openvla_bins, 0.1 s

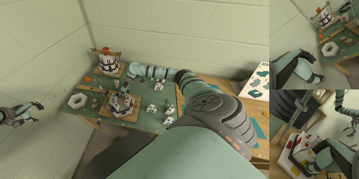R -69 39 655, -6 60 80, -66 58 -48, 35, tips 14 13 105, 18 61 106, 4 61 105. L -483 123 451, -4 60 80, 22 79 -58, 50, tips 13 -8 105, 17 -71 106, 4 -71 105. Base. Head -33 50. Camera 644, 4 -60 -80

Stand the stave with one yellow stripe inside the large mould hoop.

132 117 119 129 133 136 133 128 125 128 128 131 128 128 131 128 128 128 128 128 128 128 162 128 128 128 128 128 128 128 128 128 128 128 128 128 128
